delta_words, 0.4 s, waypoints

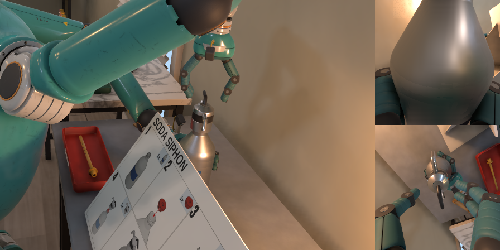R 98 349 846, 4 100 2, -99 3 13, 64, tips 0 -41 146, 12 41 146, -12 39 146. L 119 537 824, 65 4 -76, -76 -1 -65, 68, tips 0 50 145, 12 -35 145, -12 -36 146. Base. Camera 646, 7 46 89, 99 -15 0

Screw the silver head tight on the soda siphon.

R up 15 near 1 tipnear 1 ccw 31 open 1t500500500i500500500m500500500 L near 1 tipaway 0 close 15t500477499i500523495m500523495
